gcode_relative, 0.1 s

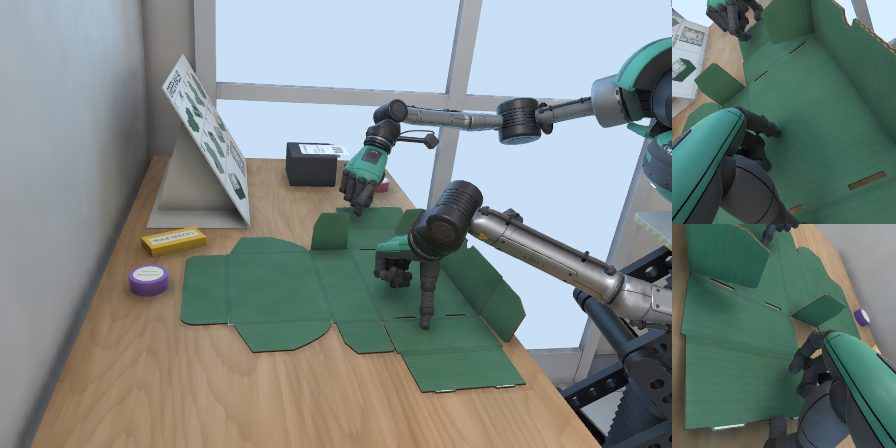R 617 -153 17, 15 4 -99, 30 95 8, 30, tips 15 16 107, 16 78 107, 6 44 74, -10 40 66, -21 39 60. L 553 164 13, 2 -1 -100, -31 95 -1, 73, tips 15 14 121, 15 -103 125, 6 -44 74, -10 -40 66, -21 -39 60. Base. Camera 687 891 454, -2 -91 -41, -100 -2 8

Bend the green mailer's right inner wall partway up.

T1 G91 G1 X-0.7 Y4.6 Z14.1 A0.0 B0.0 C0.0 S29.0
T2 G91 G1 X0.0 Y0.0 Z0.0 A0.0 B0.0 C0.0 S57.6
